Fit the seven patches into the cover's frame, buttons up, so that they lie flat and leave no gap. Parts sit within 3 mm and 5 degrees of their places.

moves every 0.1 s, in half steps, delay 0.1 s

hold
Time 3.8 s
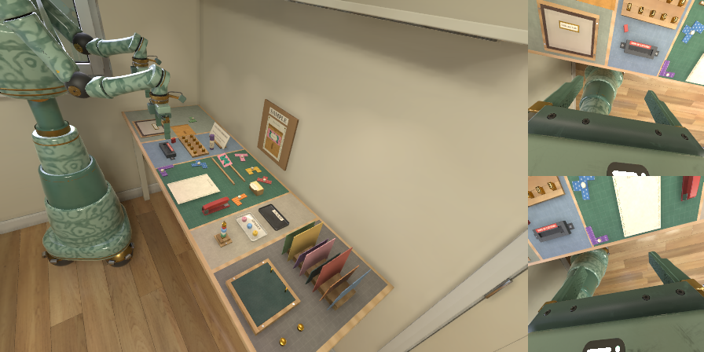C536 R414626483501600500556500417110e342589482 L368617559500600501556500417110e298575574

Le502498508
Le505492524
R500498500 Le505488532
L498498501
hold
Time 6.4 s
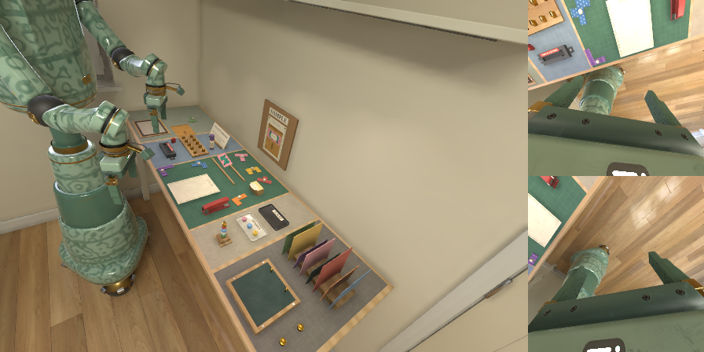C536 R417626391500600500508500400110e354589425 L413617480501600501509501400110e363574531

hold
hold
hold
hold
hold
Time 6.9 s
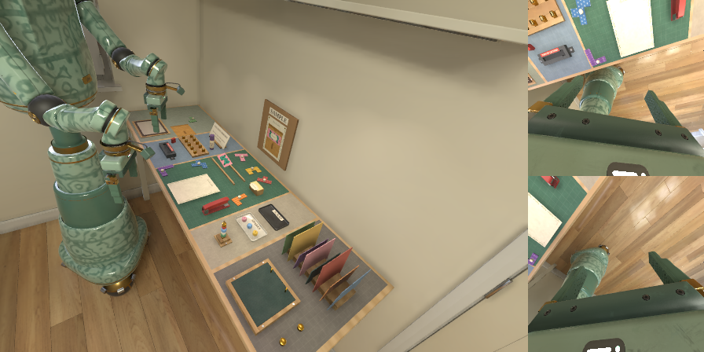C536 R417626391500600500508500400110e354589425 L413617480501600501509500400110e363574531

R503494489495498497500
R510476457482490489500e488504481
R521444418465476473500e472510456
R533406396447462462500e458510438
R546372403436452455500e453508429
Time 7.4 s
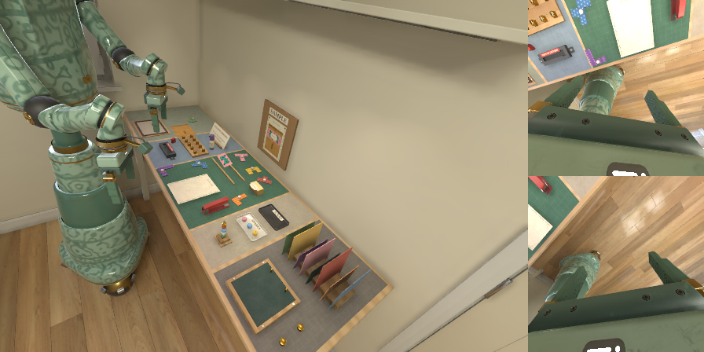C536 R419621383510599487516485402110e351590420 L413617480501600500509500400110e363574531

R553356434434448453500e451502427
R549364475441448457500e453500435
R536394502457458467500e463498453
R519440509477476480500e480498475
R508476506
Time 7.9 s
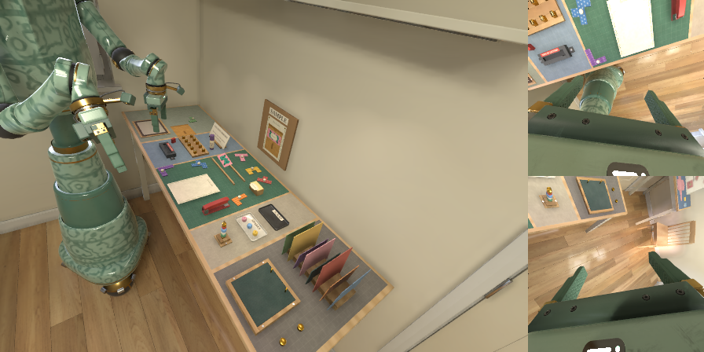C536 R430588369555570455536432436110e340590404 L413617480501600500509500400110e363574531

R502494501499498498500
hold
hold
L500498500
L505488496499508496500
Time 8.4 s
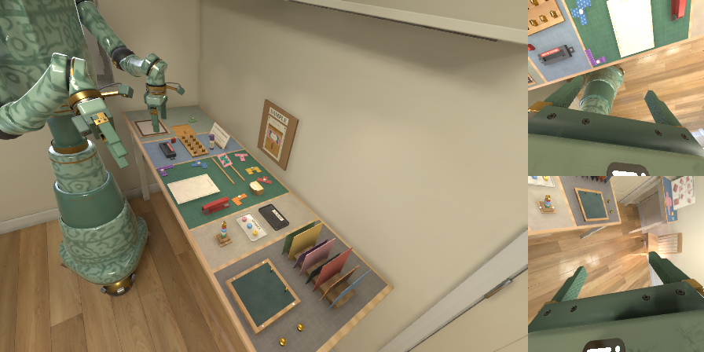C536 R431585369559567455536428440110e339590402 L413617480501600500509500400110e363574531

L514472492495522491500e520484517
L523452487493540485500e538468535
L524434484494558481500e551452545
L517428487496574480500e559438555
L501430496501586483500e562422565
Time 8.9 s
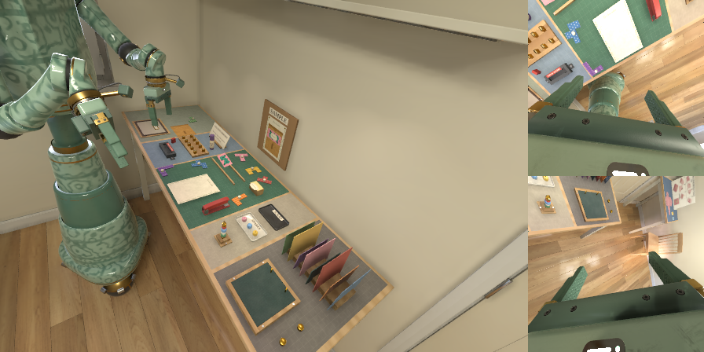C536 R431585369559567455536428440110e339590402 L417608477510599496482497402110e370568537

L485440511507592488500e559408572
L469456530511590495500e552398574
L459470552516584504500e541394573
L454480570517574509500e528394571
L454488577515560514500e517402562
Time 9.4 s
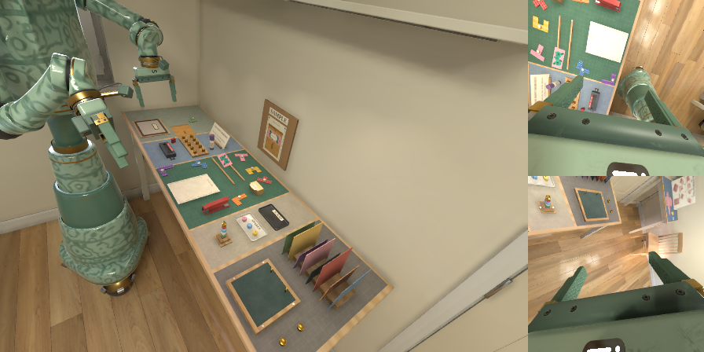C536 R431585369559567455536428440110e339590402 L412594482513599492418507444110e383544555

L458492574513546515500e507414552
L466494560510532514500e501434539
L477494541505520511500e499458523
L487496521
L495498506501502504500
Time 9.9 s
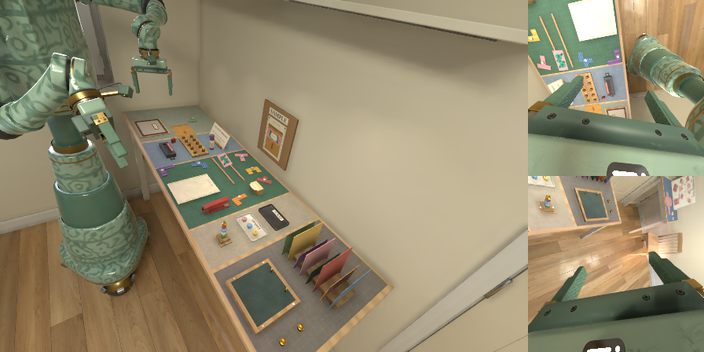C536 R431585369559567455536428440110e339590402 L403592498501600499402501479110e385525567

hold
hold
hold
hold
hold
L498498501
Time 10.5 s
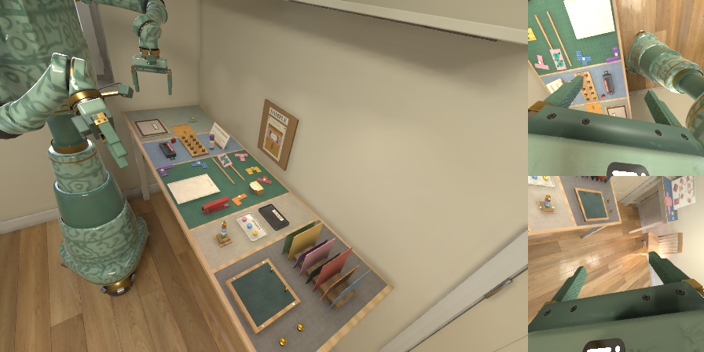C536 R431585369559567455536428440110e339590403 L402592499500600500402500480110e385524568

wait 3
R498502501 L498502501
R500508500e508516525 L498508501e501504498
R500516500e515530542 L498518501e501510498
R501526502e517538543 L500526500e503518497
R500532500e514542540 L500532500e502528499
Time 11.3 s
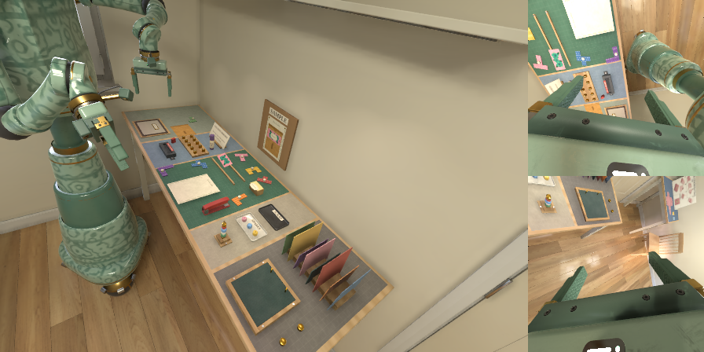C536 R431588369559567455536428440110e341593407 L402595499500600500402500480110e385525568

R500540500e514546540 L500540500e502536499
R500548500e512548540 L500548500e504542499
R498554501e510548539 L500554500e504544499
R500548500e507546531 L500550500e504544499
R500542500e507544523 L498544501e504540499
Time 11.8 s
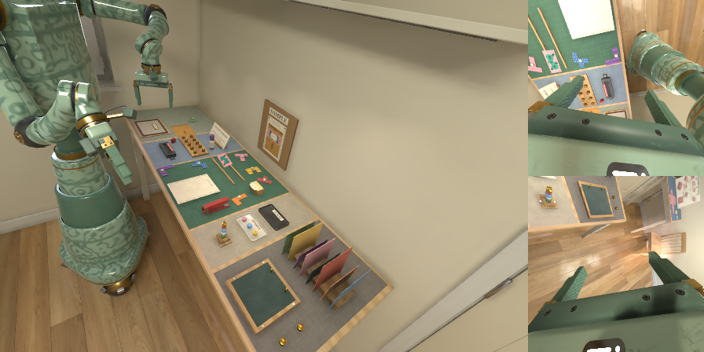C536 R431601370559567455536429440110e344605417 L402607499500600500402500480110e386535567

R500540500e508542519 L498540501e504538499
R498538499e507542517 L500538500e504538501
R498540501e507542517 L500540500e504540501
R500540500e507542517 L500540500e504538501
R500542500e507542517 L500542500e504540499
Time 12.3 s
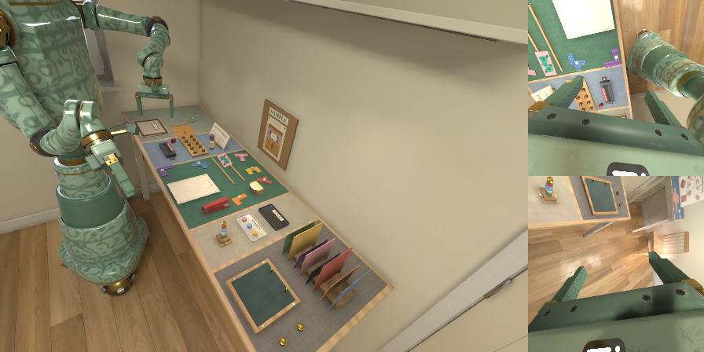C536 R431612370559567455536428440110e346616422 L402618499500600500402500480110e387545567

R500542500e507542515 L500540500e506538500
R500540500e508542512 L498540501e506538500
R500538500e508542512 L498540501e506538500
R500542500e507542515 L498542501e506542500
R498542501e507542515 L500542500e506540500
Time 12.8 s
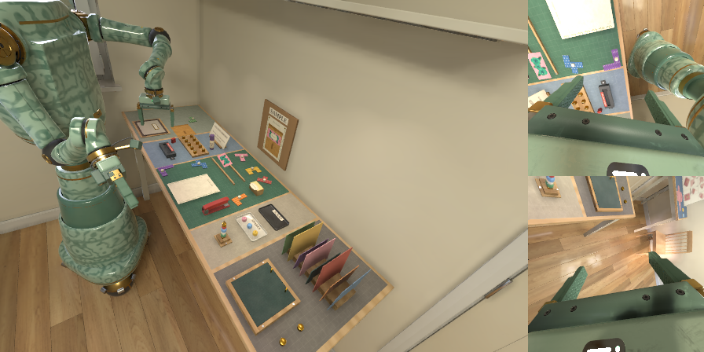C536 R432623370559567455536428440110e348627426 L402629499500600500402500480110e388556567

R498540501e508542512 L500540500e506538500
R500540500e508542512 L500540500e508540500
R500540500e508542512 L498540501e506540500
R500540500e508542512 L498542501e508540500
R500538500e509542510 L500540500e508538500
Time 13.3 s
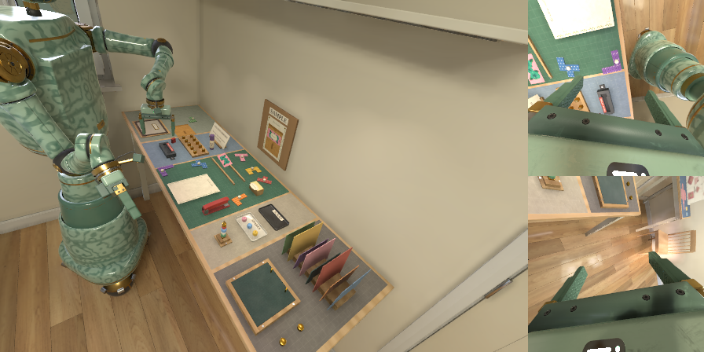C536 R431634370559567455536429440110e350638429 L402640499500600500402500480110e390566568

R500538500e509542510 L500538500e508538500
R498540501e508542512 L500538500e508538500
R498542501e508542514 L498542501e510540499
R499542498e510542514 L498542501e510540499
R499542498e510542514 L500542500e510538499
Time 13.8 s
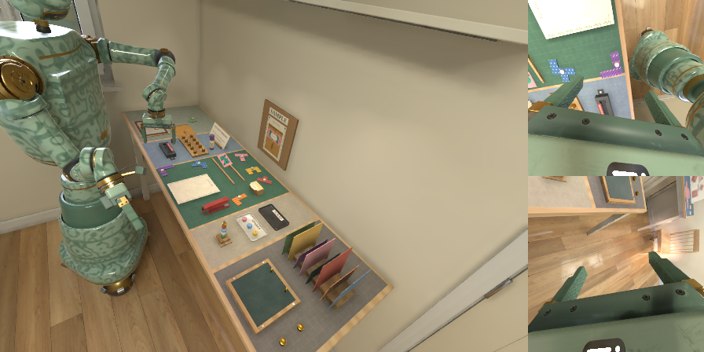C536 R431645370559567455536429440110e353649432 L402651499500600500402500480110e392576568

R500540500e510542514 L500540500e510538499
R500538500e510542514 L498538501e510536499
R498534501e512540513 L498536501e512534498
R498530501e516540512 L498532501e512530498
R500522500e518534511 L500524500e510522499
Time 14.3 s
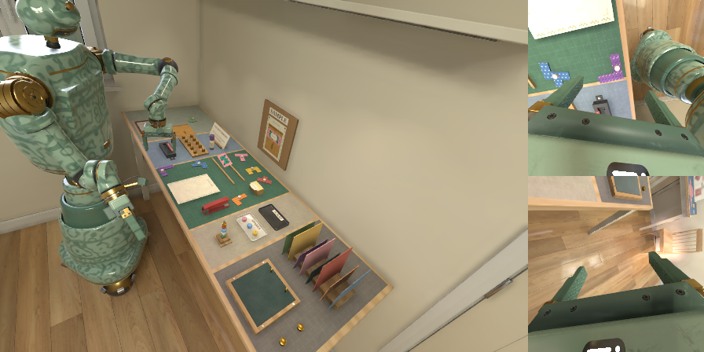C536 R431655370559567455536429440110e356659435 L402661499500600500402500480110e395586568

R500514500499500498500e514520512 L500514500e508510498
Re508504514
hold
hold
hold
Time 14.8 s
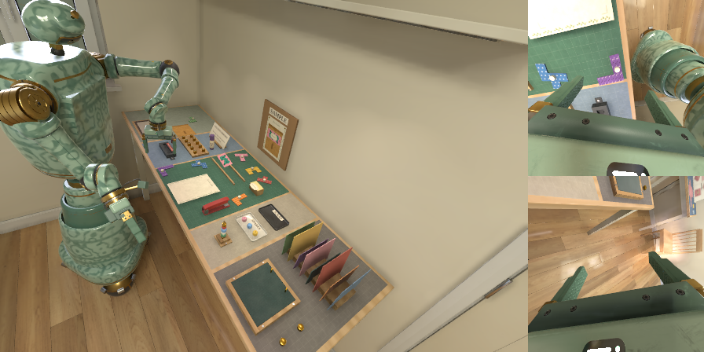C536 R431657370560567455535428440110e359664438 L402664499500600500402500480110e397588568

L500500500
L498500501500502500460
L498502501500510500460
L498506499500520500460
L499512498500538500460
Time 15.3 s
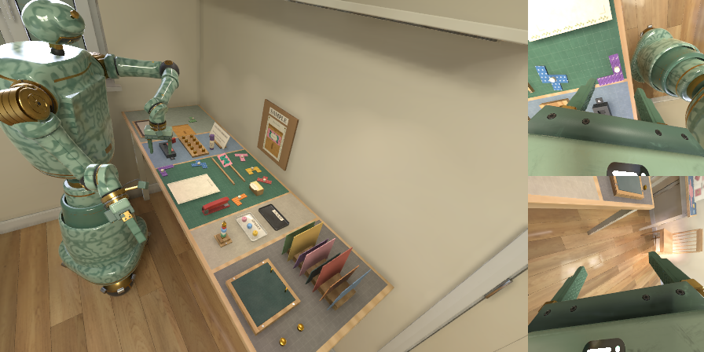C536 R431657370560567455536428440110e359664438 L402664499500600500401500485056e397589568

L499518498500554500468
L498524499500570500500
L498528501499578498500
L498532499499580498500
L498534499500576500500
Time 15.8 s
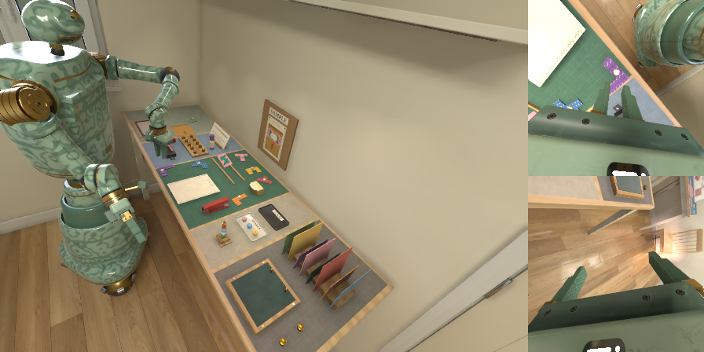C536 R431658370560567455536428440110e359664438 L402670499500600500409500541021e397596568

L498536499500566500500
L498536499499550498500
L498532501499530498500
L498524501500512500500
L500514500
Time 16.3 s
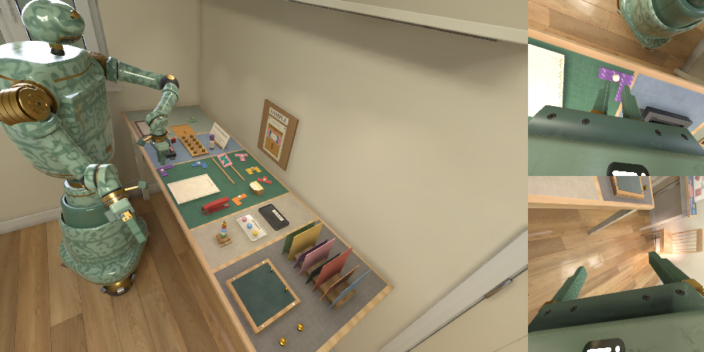C536 R431658370560567455536428440110e359664438 L402679499500600500436500577021e395606568

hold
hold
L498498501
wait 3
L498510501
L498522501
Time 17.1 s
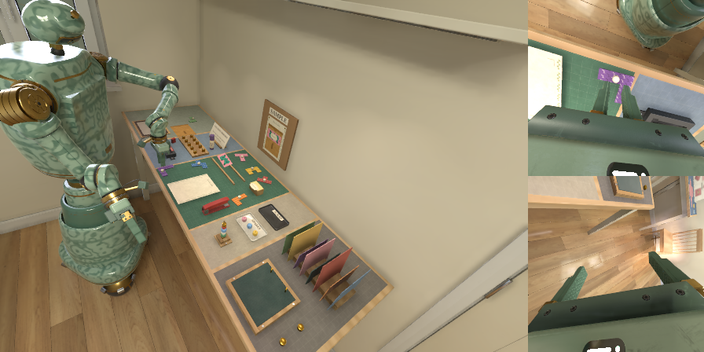C536 R431658370560567455536428440110e359664438 L402680499500600500436500577021e395607568

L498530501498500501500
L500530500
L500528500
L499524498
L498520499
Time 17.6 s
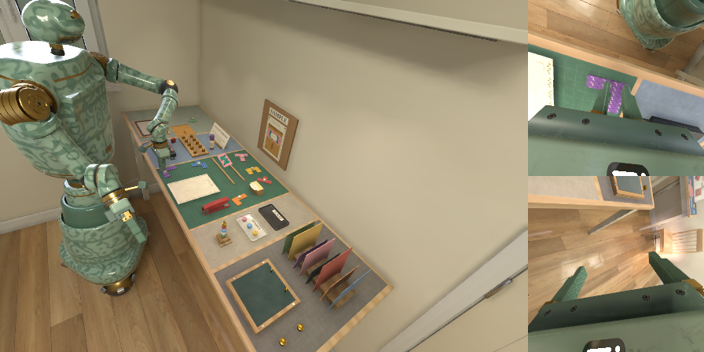C536 R431658370560567455536428440110e359664438 L402688499500600500436500577021e394612567

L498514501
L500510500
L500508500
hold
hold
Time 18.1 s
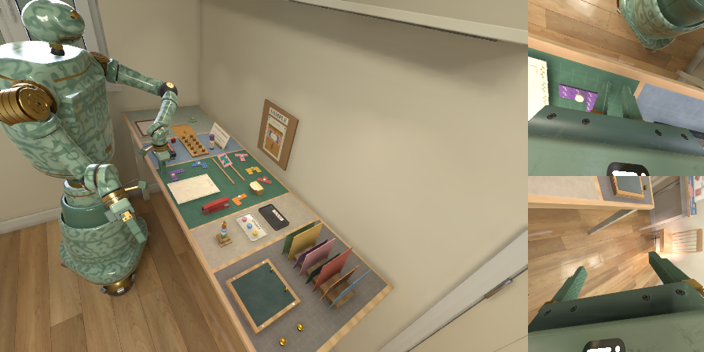C536 R431658370560567455536428440110e359664438 L402691499500600500436500577021e393615567

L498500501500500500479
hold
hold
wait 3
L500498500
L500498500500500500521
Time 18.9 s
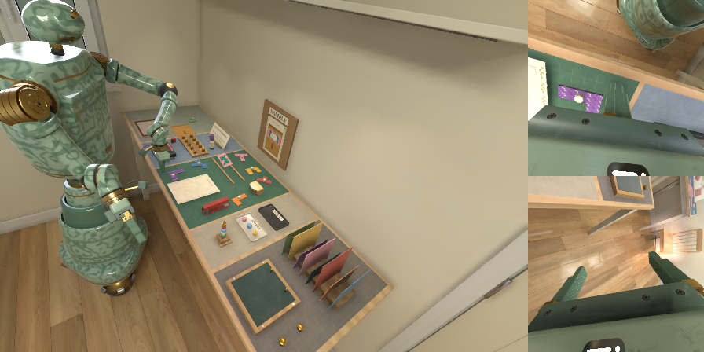C536 R431658370560567455536428440110e359664438 L401691499500600500436500577000e393615567

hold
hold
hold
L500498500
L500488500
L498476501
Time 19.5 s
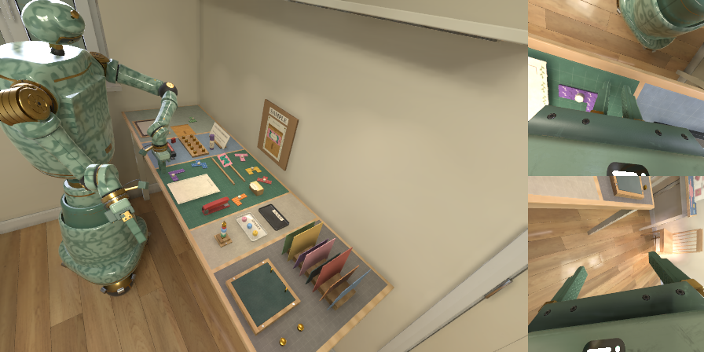C536 R431658370560567455536428440110e359664438 L402691499500600500436500577021e393615567

L498466501
L500460500
L500464500
L500472500
L500484500
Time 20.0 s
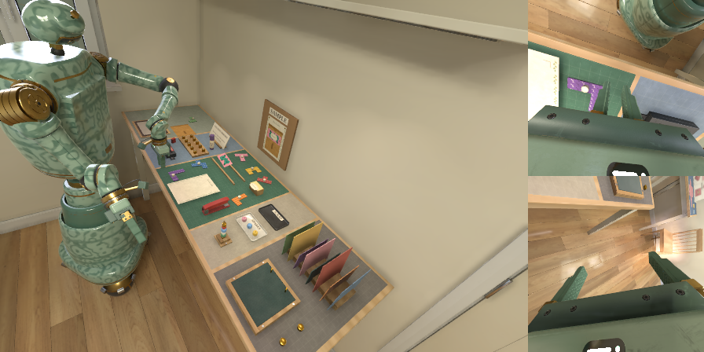C536 R431658370560567455536428440110e359664438 L402682499500600499436500577021e395609568

hold
hold
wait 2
L509502495
L522504489
L542510481
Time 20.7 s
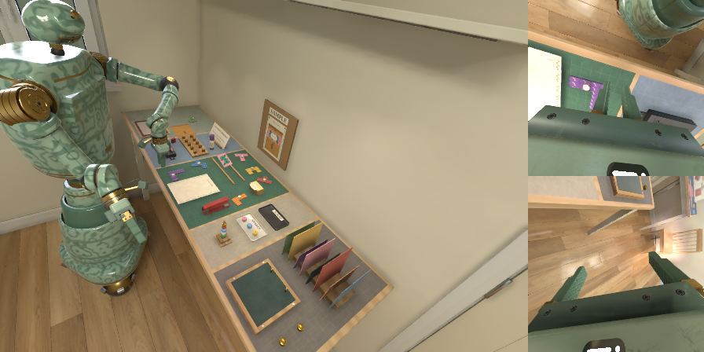C536 R431658370560567455536428440110e359664438 L402681498500600500436500577021e395608568

L558516476
L559522476
L550526479
L528524487
L509522495
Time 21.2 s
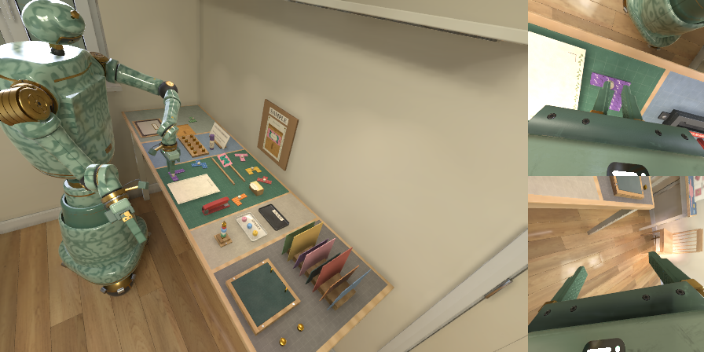C536 R431658370559567455536428440110e359664438 L415686493499600500436500577021e396612559

L502516499
L500514500
L498512501
L498510501
hold
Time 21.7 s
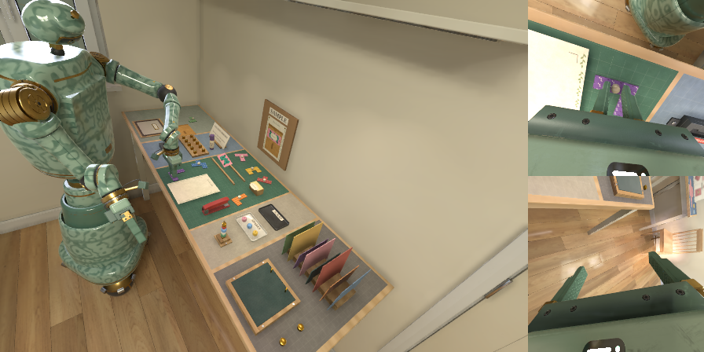C536 R431658370560567455536428440110e359664438 L417691492500600500436500577021e395615558

L500502500502500499500
L500502500502500499479
hold
hold
hold
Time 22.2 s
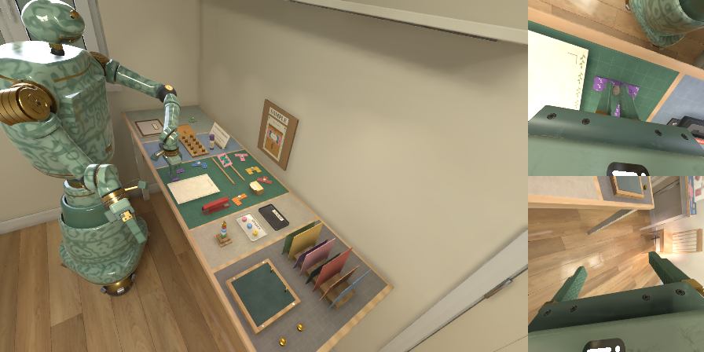C536 R431658370560567455536428440110e359664438 L417691492500600500436500577013e395615557

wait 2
L500488500
L497470505500498500500
L490452522500490500500
L476446545500482500500
L462454574500470500500
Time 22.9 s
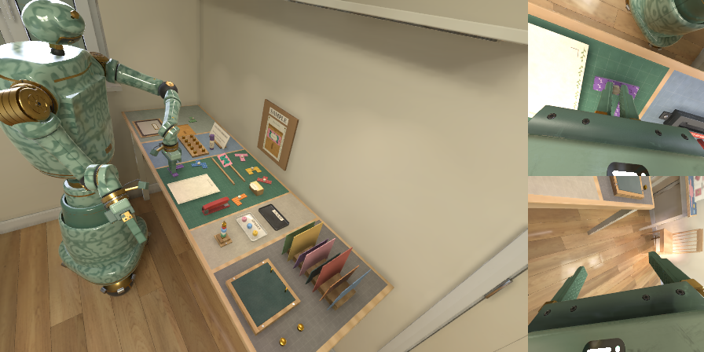C536 R431658369560567455536428440110e359664438 L415684495501600500433500574013e396611560

R498498501 L451466599501460502500
L446476611501454502500
L444480611501452502500
L442486612501452502500
L443488614501452502500
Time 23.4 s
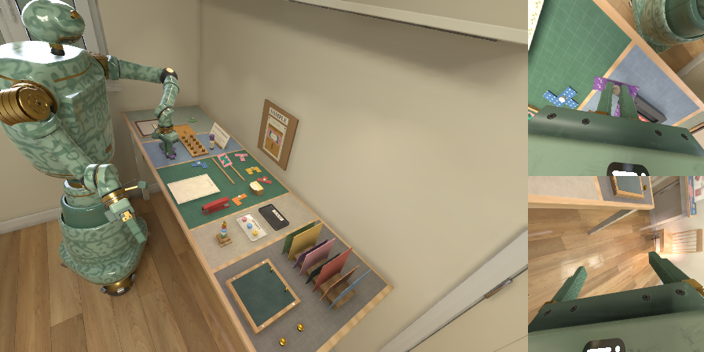C536 R431658370560567455536428440110e359664438 L403676521501600499410501544013e389602586

L443492614501452504500
L443494614501452502500
L443496614502452501500
L443496614502452501500
L443500616501452502500
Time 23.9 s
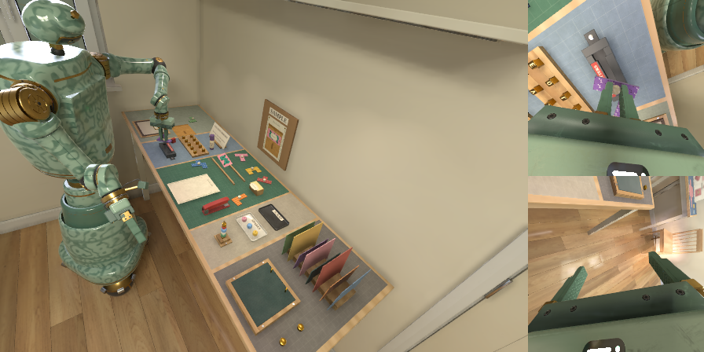C536 R431657370560567455536428440110e359664438 L388675550501600500400501503013e366598612

L443502614501452502500
L443506614502454499500
L442508612502454499500
L445510609501454502500
L449514601501458502500
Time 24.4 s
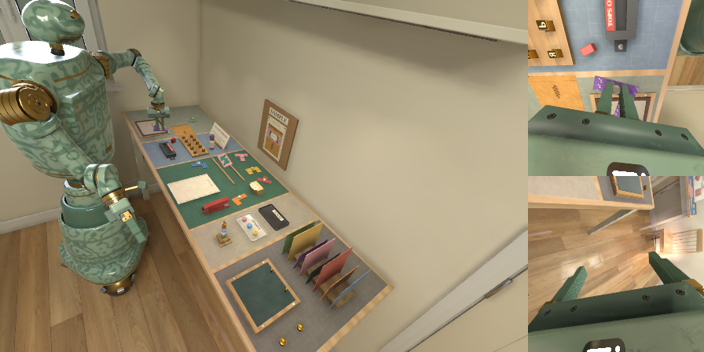C536 R431657370560567455536428440110e359664438 L373676579501600499408500461013e329596626

L459518584502464499500
L467522564502472499500
L480522537500484500500
L491520517
L499512504
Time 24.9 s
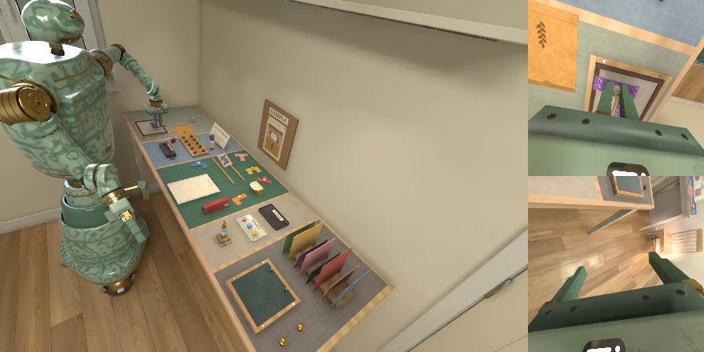C536 R431657370560567455536428440110e359664438 L365681596500600499420500440013e308593626

hold
hold
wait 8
L499508496
L498516494500498500500
L498518492
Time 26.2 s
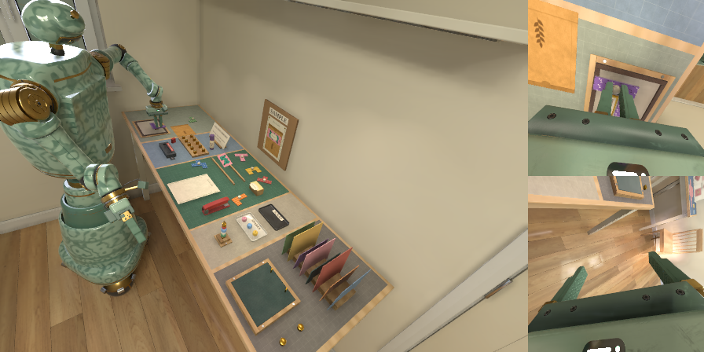C536 R431657370560567455536428440110e359664438 L365683596501600499420500440013e309593626

L496518495
L497516497
L500514500
L500512500
L500510500
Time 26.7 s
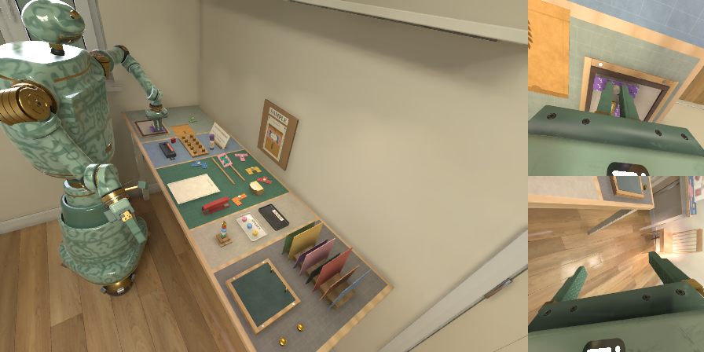C536 R431657370560567455536428440110e359664438 L365688595500600499421500439013e312594626

L499508498
L499506498
L500504500
L502504501
L502502499
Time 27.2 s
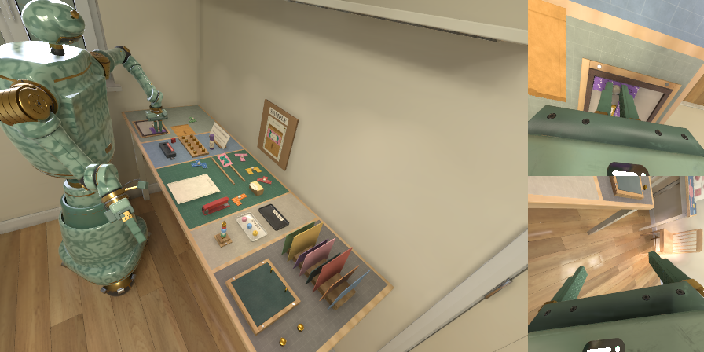C536 R431657370560567455536428440110e359664438 L365690595500600499421500439013e314594626

hold
hold
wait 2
L500500500500500500510
L500500500500500500505
hold
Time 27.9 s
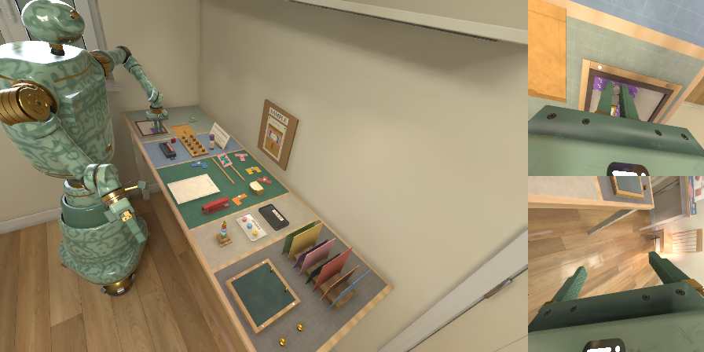C536 R431657370560567455536428440110e359664438 L365690595500600500421500439016e314594626

hold
L500492500
L500480500
L511466488500500500503
L531454470
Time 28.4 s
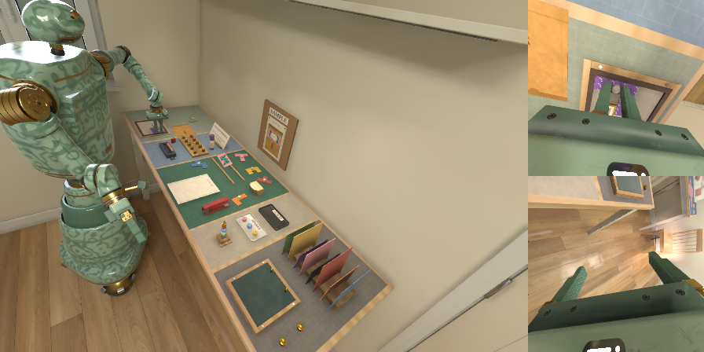C536 R431657370560567455536428440110e359664438 L365688595500600500421500439018e313594626

L555452448500502500500
L575458429501504502500
L586466419501506502500e625506493
L591474416500506500500e636502480
L591478416
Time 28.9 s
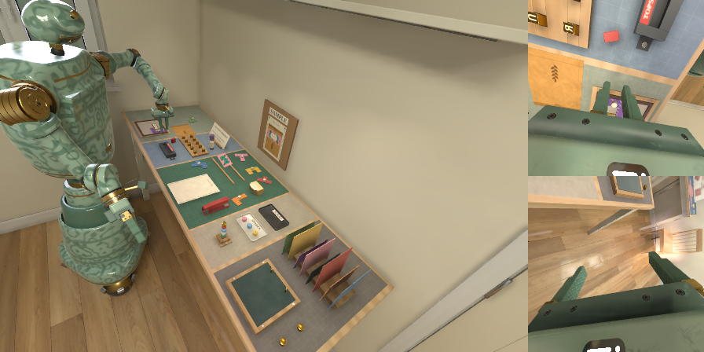C536 R431657370559567455536428440110e359664438 L380678581500600500419500441021e331596626

L588484413500504500500
L590488412500506500500
L592490411500506500500
L592494411499506498500
L593496413499506498500
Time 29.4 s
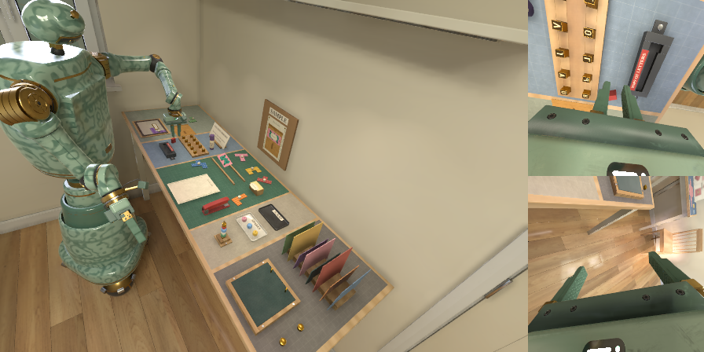C536 R431657370559567455536428440110e359663438 L404674558499600501417500445021e365596613

L591502414
L591504414498504499500
L590510416498506499500
L586514419499506498500
L575520431499504498500
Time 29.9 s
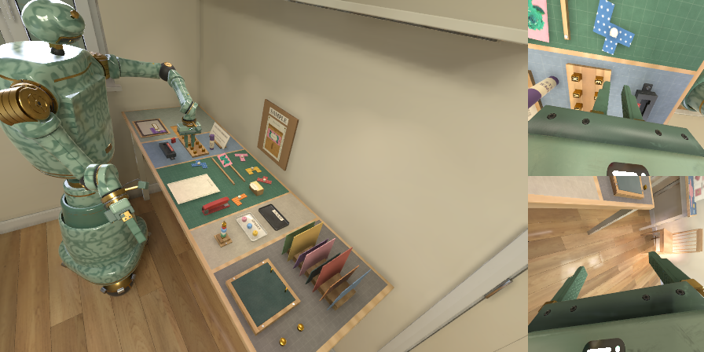C536 R431657370559567455536428440110e359663438 L428674536499600500414499449021e387598590

L558528445499504498500
L538530467
L517528488
L504520501
hold
